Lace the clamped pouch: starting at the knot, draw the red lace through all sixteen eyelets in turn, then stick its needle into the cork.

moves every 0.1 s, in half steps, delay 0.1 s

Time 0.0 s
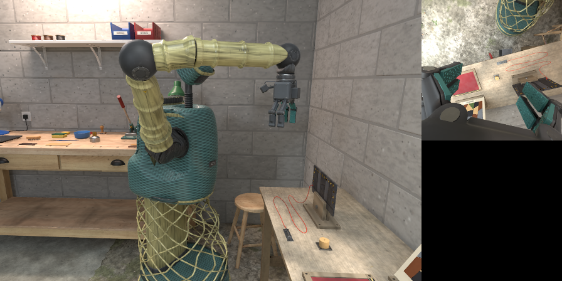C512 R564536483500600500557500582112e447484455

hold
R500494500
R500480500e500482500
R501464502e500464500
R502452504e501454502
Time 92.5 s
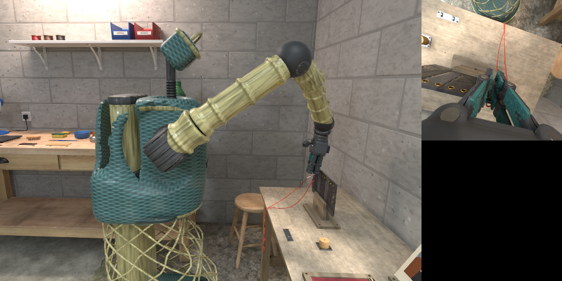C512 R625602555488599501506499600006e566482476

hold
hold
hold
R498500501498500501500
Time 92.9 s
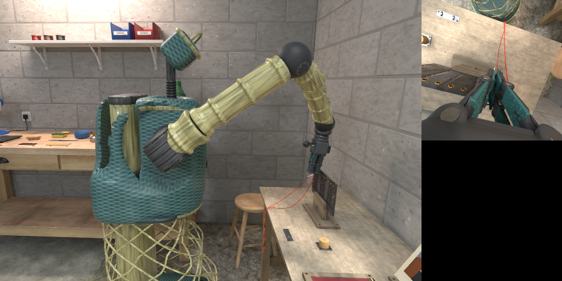C512 R625602555488599501506499600003e566482476

R496500500499500507500
R489498501501500515500
R476500501502500523500
R457502499501494530500
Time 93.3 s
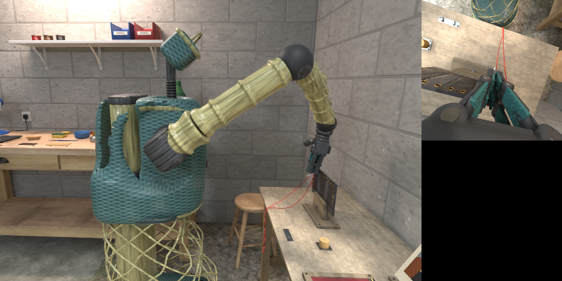C512 R622602555477597502506500600003e569486474

R432494484497462535500e521534483
R415484468492426535500e518528491
R424482457489406532500e510516511
R442488455488400526500e505506529
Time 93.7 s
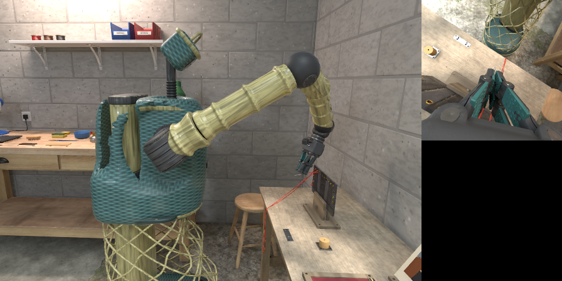C512 R607600549458589481460501592003e572491473

R462494458486398518500e499496534
R474494461486396511500e493486532
R488494470487394506500e486478527
R503496479493394504500e484474517
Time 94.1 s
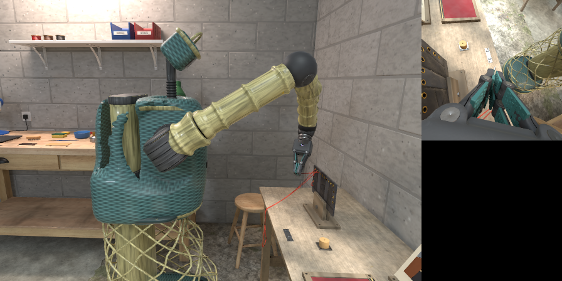C512 R601599540479582446407500537003e570488478

R516500492496394500500e481472507
R525500506497394499500e481472494
R529500515499392498500e485478478
R533500522502392499500e484480459
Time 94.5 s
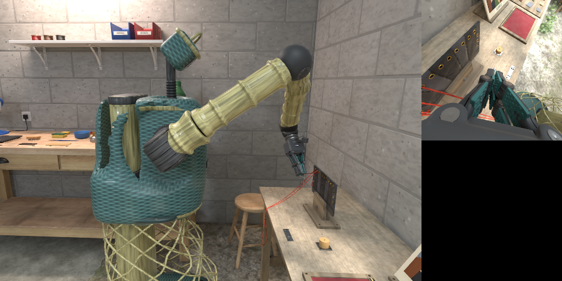C512 R606599541524580445409499458003e567483477

R532502524504394500500e487488442
R532506529505396502500e493498426
R530506530504400503500e497508417
R529506528504412503500e499516416
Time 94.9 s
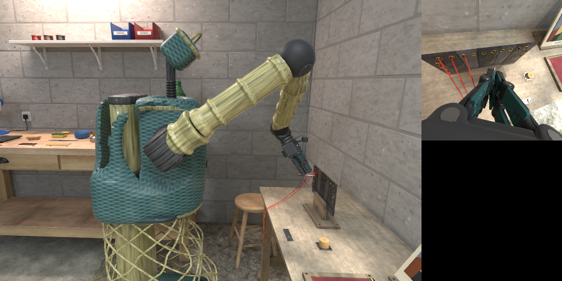C512 R613600546554582478464499407003e565482463

R531504518504440500500e500518436
R531500509504466500500
R520500504
R507500501500496500500
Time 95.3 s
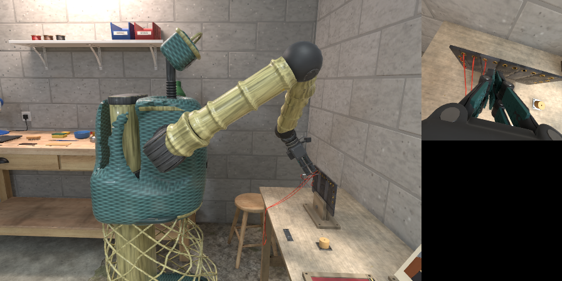C512 R619600549556582497493501400003e566485453

hold
hold
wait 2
R501498502
R506500504500498500500
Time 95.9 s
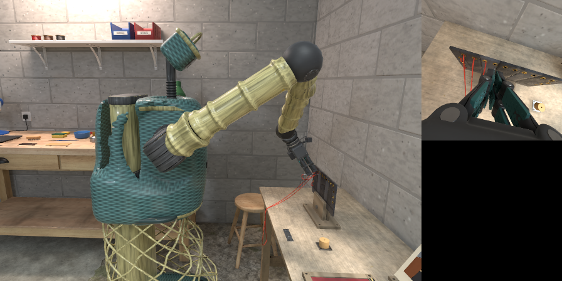C512 R619600549557582497494500400003e566485454

R510500502499498498500
R512502501500500496500
R510500502499500494500
R509502500500500491500
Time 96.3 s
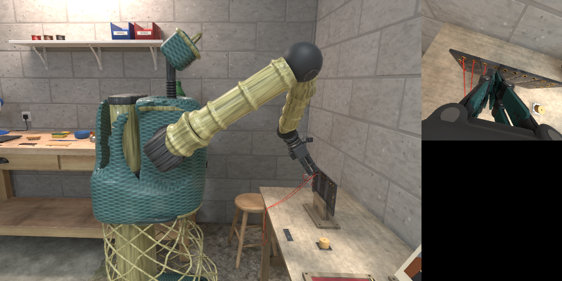C512 R621601549558581497494500400003e566485455

R511504499499500485500
R511504499499500480500e506504517
R511502499498500479500e508506516
R511502499498500477500
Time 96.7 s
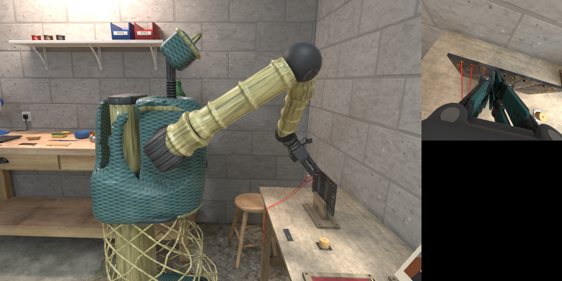C512 R624601549568574496494500400003e567486458

R509504500499500476500
R505502502499500485500
R503500501499500494500
hold
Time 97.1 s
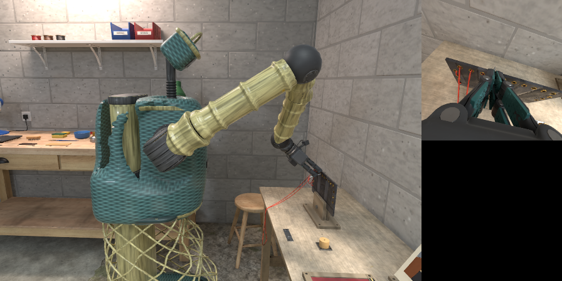C512 R626602549577564496495500400003e568486461

hold
R500500500500500500512
hold
hold
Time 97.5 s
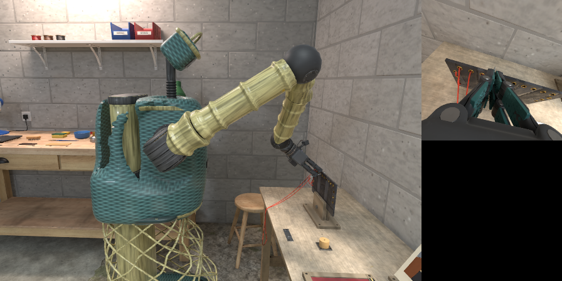C512 R626602549577563496495500400008e568486461

hold
R498500501501500502500
R489498501501500506500
R476498501500500513500
